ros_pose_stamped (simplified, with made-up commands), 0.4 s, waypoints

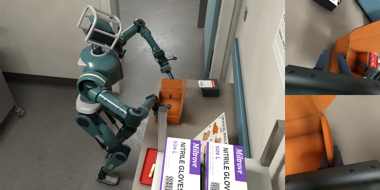R 473 -91 23, 51 2 -86, 4 -100 0, 9. L 460 227 112, 54 -42 -73, 2 -86 50, 30. Base. Camera 606 -1357 1410, -17 72 -67, 98 20 -3
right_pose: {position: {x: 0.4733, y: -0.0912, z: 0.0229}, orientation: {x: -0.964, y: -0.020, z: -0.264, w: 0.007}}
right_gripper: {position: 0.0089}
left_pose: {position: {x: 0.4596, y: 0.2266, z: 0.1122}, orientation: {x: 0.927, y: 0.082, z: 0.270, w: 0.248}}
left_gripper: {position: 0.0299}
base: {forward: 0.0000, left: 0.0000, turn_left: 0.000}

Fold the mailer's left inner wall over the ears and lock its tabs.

right_pose: {position: {x: 0.4738, y: -0.0932, z: 0.0117}, orientation: {x: -0.961, y: -0.022, z: -0.276, w: 0.002}}
right_gripper: {position: 0.0000}
left_pose: {position: {x: 0.4705, y: 0.1928, z: 0.1028}, orientation: {x: 0.927, y: 0.082, z: 0.269, w: 0.248}}
left_gripper: {position: 0.0659}
base: {forward: 0.0000, left: -0.0001, turn_left: 0.000}
